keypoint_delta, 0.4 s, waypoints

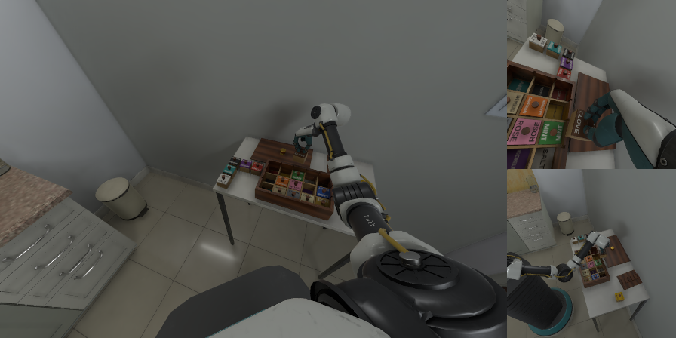R 223 520 597, 7 100 -6, -72 10 68, 9, tips 14 34 124, 24 58 125, 6 59 125, -10 43 56, -22 42 51. Base. Camera 699, 0 74 67, 100 0 0

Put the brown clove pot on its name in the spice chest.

R587504423485503520494498503t501510497i499494498m500495498r500500500l500500500 B500500500
